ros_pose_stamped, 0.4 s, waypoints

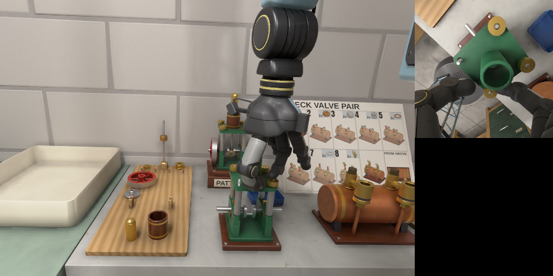R 409 338 147, 1 1 -100, 91 -42 1, 27, tips 0 -25 158, 30 125 157, 0 26 161, -30 125 157. Base. Camera -63 310 376, 91 29 -29, 32 -95 4
pose: {position: {x: 0.4092, y: 0.3379, z: 0.1469}, orientation: {x: 0.843, y: 0.538, z: 0.006, w: 0.001}}
gripper: {position: 0.0268}
thumb: {thumb_x: 0.0000, thumb_y: -0.0245, thumb_z: 0.1577}
index: {index_x: 0.0303, index_y: 0.1248, index_z: 0.1568}
middle: {middle_x: 0.0000, middle_y: 0.0256, middle_z: 0.1609}
ring: {ring_x: -0.0303, ring_y: 0.1248, ring_z: 0.1569}
base: {forward: 0.0000, left: 0.0000, turn_left: 0.000}

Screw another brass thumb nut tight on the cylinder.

pose: {position: {x: 0.4154, y: 0.3222, z: 0.1467}, orientation: {x: 0.809, y: 0.588, z: 0.004, w: 0.000}}
gripper: {position: 0.0229}
thumb: {thumb_x: 0.0000, thumb_y: -0.0241, thumb_z: 0.1573}
index: {index_x: 0.0303, index_y: 0.1243, index_z: 0.1564}
middle: {middle_x: 0.0000, middle_y: 0.0212, middle_z: 0.1599}
ring: {ring_x: -0.0303, ring_y: 0.1249, ring_z: 0.1572}
